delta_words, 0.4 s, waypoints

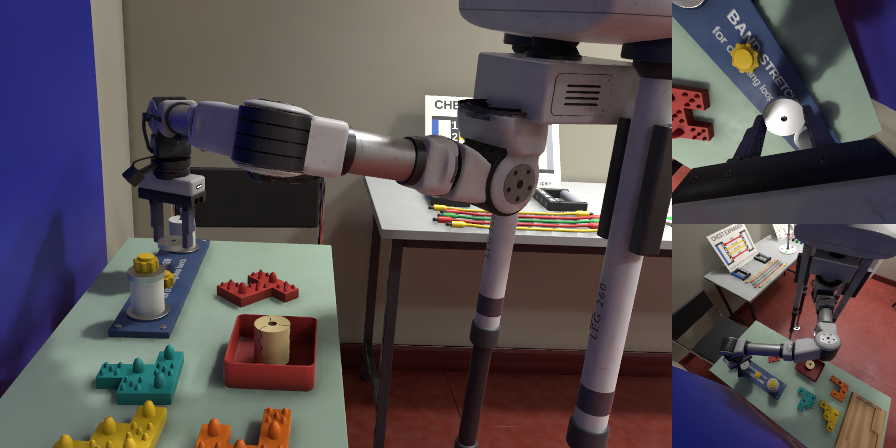R -277 409 1080, -1 100 0, -94 -1 35, 51. Base. Camera 477, 2 32 95, 100 -5 0

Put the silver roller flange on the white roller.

R left 3 up 61 away 61 tipaway 0 close 10 B500500500
